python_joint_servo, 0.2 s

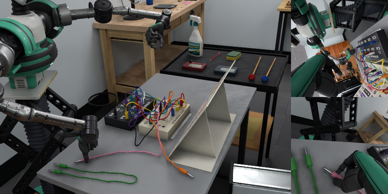R joints 46 82 -78 106 115 -63 -103, 271 -312 815, -6 -2 -100, -36 93 0, 2, tips 15 34 125, 16 57 125, 7 43 70, -10 40 62, -21 39 56. L joints 95 30 -120 29 0 110 -6, 562 202 1075, 26 -86 -43, 95 30 -1, 8, tips 15 -30 124, 15 -63 125, 6 -43 74, -10 -40 66, -22 -39 59. Torso joints 315. Base. Camera 580 -1249 1550, -6 89 -46, 100 3 -7
right.servo_j([0.799, 1.428, -1.366, 1.848, 1.999, -1.106, -1.790])
right.gripper.move(0.002)
right.move_thumb(0.015, 0.034, 0.125)
right.move_index(0.016, 0.057, 0.125)
right.move_middle(0.007, 0.043, 0.070)
right.move_ring(-0.010, 0.040, 0.062)
right.move_little(-0.021, 0.039, 0.056)
left.servo_j([1.659, 0.525, -2.102, 0.513, 0.005, 1.919, -0.098])
left.gripper.move(0.008)
left.move_thumb(0.015, -0.030, 0.124)
left.move_index(0.015, -0.063, 0.125)
left.move_middle(0.006, -0.043, 0.074)
left.move_ring(-0.010, -0.040, 0.066)
left.move_little(-0.022, -0.039, 0.059)
torso.move(0.315)
base.move(0.000, 0.000, 0.000)

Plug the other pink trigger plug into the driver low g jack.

right.servo_j([0.797, 1.421, -1.368, 1.838, 2.005, -1.108, -1.797])
right.gripper.move(0.000)
right.move_thumb(0.016, 0.049, 0.120)
right.move_index(0.018, 0.045, 0.120)
right.move_middle(0.007, 0.044, 0.066)
right.move_ring(-0.010, 0.040, 0.060)
right.move_little(-0.021, 0.040, 0.053)
left.servo_j([1.659, 0.523, -2.102, 0.510, 0.005, 1.921, -0.097])
left.gripper.move(0.009)
left.move_thumb(0.015, -0.029, 0.125)
left.move_index(0.015, -0.063, 0.126)
left.move_ring(-0.010, -0.040, 0.065)
left.move_little(-0.021, -0.040, 0.059)
